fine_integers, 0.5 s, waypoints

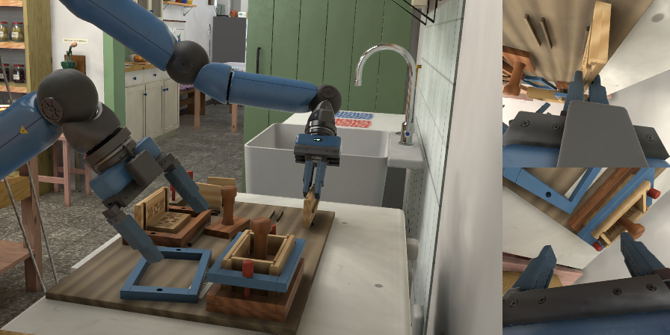R 553 -256 128, 59 21 -78, 33 82 46, 94. L 683 186 79, 1 -65 -76, 100 0 0, 12. Base. Camera 825 -974 397, -22 95 -23, 97 24 4
55308,-25597,12802,6291,24607,4910,9400,68298,18648,7877,18064,18096,-6647,1229,0,0,0

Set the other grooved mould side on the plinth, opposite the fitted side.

55285,-25602,12863,6364,24532,4840,9400,64628,15791,13386,18060,18181,-6609,27,-40,14,0
